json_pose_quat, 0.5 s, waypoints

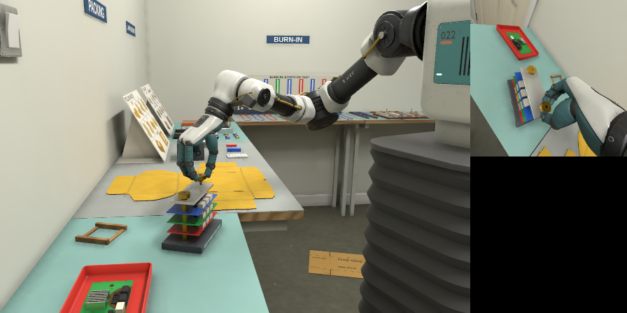R 431 -365 937, -2 3 -100, 100 10 -2, 19, tips 14 29 124, 24 62 125, 6 63 126, -10 42 56, -22 42 50. Base. Camera 757 500 1190, -42 -88 -22, -90 43 0
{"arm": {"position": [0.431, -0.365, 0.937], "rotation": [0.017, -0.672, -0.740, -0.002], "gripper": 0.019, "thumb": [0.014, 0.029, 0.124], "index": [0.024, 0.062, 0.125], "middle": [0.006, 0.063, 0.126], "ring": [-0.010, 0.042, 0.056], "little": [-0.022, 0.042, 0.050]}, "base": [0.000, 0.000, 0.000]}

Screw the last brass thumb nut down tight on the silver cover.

{"arm": {"position": [0.431, -0.365, 0.932], "gripper": 0.005, "thumb": [0.015, 0.040, 0.121], "index": [0.023, 0.058, 0.124], "middle": [0.005, 0.056, 0.123], "ring": [-0.010, 0.041, 0.057]}}
